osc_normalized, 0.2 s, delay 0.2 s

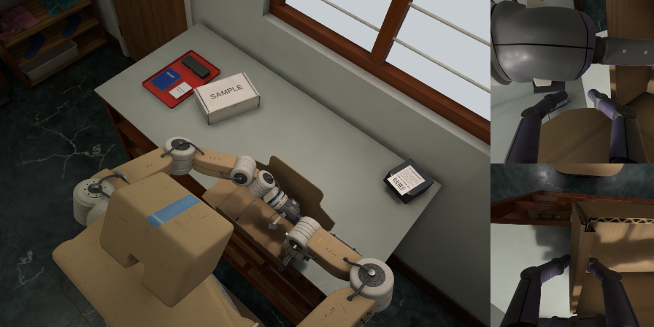R 402 -126 29, 29 7 -95, -1 100 7, 2, tips 0 -8 143, 0 11 145. L 440 -153 127, 7 -92 -39, 19 39 -90, 32, tips 0 33 148, 0 -15 147. Base. Camera -29 -242 1227, 40 33 -85, 67 -74 2

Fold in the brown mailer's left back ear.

[-0.002, 0.006, 0.002, 0.000, 0.000, 0.000, 0.99, 0.000, 0.000, 0.000, 0.000, 0.000, 0.000, -0.041, 0.295, -0.010, 0.178, -0.177, -0.107, 0.77, 0.000, -0.008, -0.004, 0.000, 0.000, 0.000, 0.000, 0.000, 0.000]
